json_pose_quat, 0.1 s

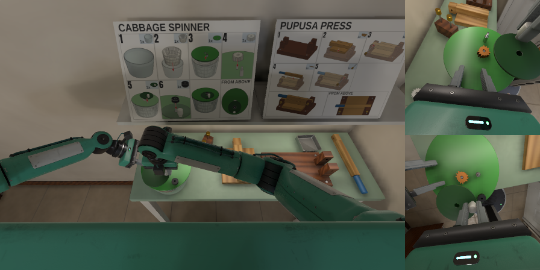R 407 140 1070, 1 0 -100, -3 -100 0, 19. L 493 224 1004, 2 -75 -66, -100 -2 0, 40. Base. Head 0 54. Camera 126 3 1703, 58 0 -81, 0 -100 0
{"right": {"position": [0.407, 0.140, 1.070], "rotation": [0.002, -1.000, 0.014, -0.007], "gripper": 0.019}, "left": {"position": [0.493, 0.224, 1.004], "rotation": [0.287, 0.652, -0.638, 0.293], "gripper": 0.040}, "base": [0.000, 0.000, 0.000], "head": [-0.002, 0.950]}

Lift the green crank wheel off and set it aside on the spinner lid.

{"right": {"position": [0.399, 0.150, 1.051], "rotation": [0.004, -1.000, 0.013, -0.007], "gripper": 0.000}, "left": {"position": [0.492, 0.224, 0.998], "rotation": [0.284, 0.654, -0.639, 0.288]}}
